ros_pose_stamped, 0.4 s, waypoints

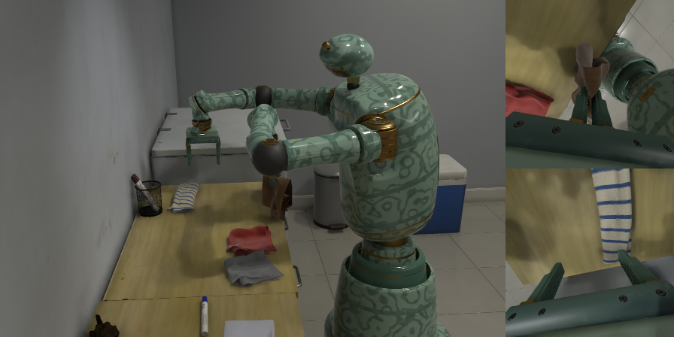R 618 -206 873, 0 -1 -100, 100 -1 0, 90. L 384 40 877, -17 -4 -98, -92 -34 18, 9. Base. Camera 501 1654 1482, -3 -94 -33, -100 4 -3
right_pose: {position: {x: 0.6180, y: -0.2059, z: 0.8732}, orientation: {x: 0.710, y: 0.704, z: -0.004, w: 0.003}}
right_gripper: {position: 0.0896}
left_pose: {position: {x: 0.3843, y: 0.0400, z: 0.8772}, orientation: {x: 0.817, y: -0.570, z: -0.058, w: 0.068}}
left_gripper: {position: 0.0086}
base: {forward: 0.0000, left: 0.0000, turn_left: 0.000}

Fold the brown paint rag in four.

right_pose: {position: {x: 0.6180, y: -0.2059, z: 0.8733}, orientation: {x: 0.710, y: 0.704, z: -0.004, w: 0.004}}
left_pose: {position: {x: 0.3522, y: 0.0489, z: 0.8734}, orientation: {x: 0.754, y: -0.643, z: -0.091, w: 0.100}}
left_gripper: {position: 0.0056}
